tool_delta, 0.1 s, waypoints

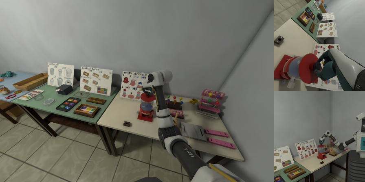R 88 426 563, 15 95 29, -87 -1 50, 13, tips 14 26 124, 18 66 125, 7 44 70, -10 41 62, -21 39 56. Base. Camera 681, 0 59 81, 100 -1 0

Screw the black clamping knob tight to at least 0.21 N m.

R499500500511515535487t504523492i502475490m500500498r499500499l501500500 B500500500
